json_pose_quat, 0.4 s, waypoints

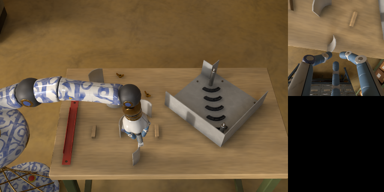R 709 -13 1028, 11 1 -99, 97 -21 11, 24, tips 0 -20 146, 17 10 146, -17 10 146. Base. Camera 775 -688 2141, -4 62 -79, 100 8 1
{"arm": {"position": [0.709, -0.013, 1.028], "rotation": [0.033, 0.777, 0.626, 0.047], "gripper": 0.024, "thumb": [0.000, -0.020, 0.146], "index": [0.017, 0.010, 0.146], "middle": [-0.017, 0.010, 0.146]}, "base": [0.000, 0.000, 0.000]}

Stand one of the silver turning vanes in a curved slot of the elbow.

{"arm": {"position": [0.712, -0.016, 0.981], "rotation": [0.022, 0.778, 0.627, 0.038], "gripper": 0.023}}
